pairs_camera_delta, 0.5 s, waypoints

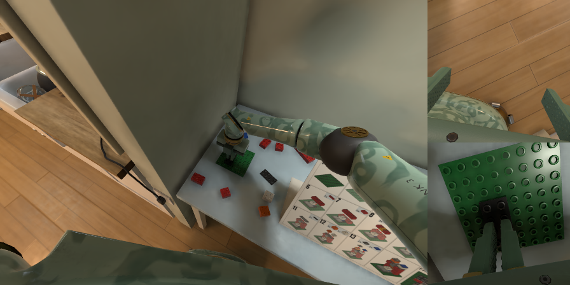R 70 57 688, 1 59 80, 86 40 -31, 8. L -331 619 599, -33 67 67, -40 -74 54, 110. Base. Camera 1361, 0 -59 -81

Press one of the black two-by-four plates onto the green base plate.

R: position x=+1 y=+8 z=+10 rotation rx=+0.1 ry=+0.0 rz=+0.0 grip=+1 | L: position x=+0 y=-1 z=+0 | base forward=+0 left=+0 turn_left=+0.0
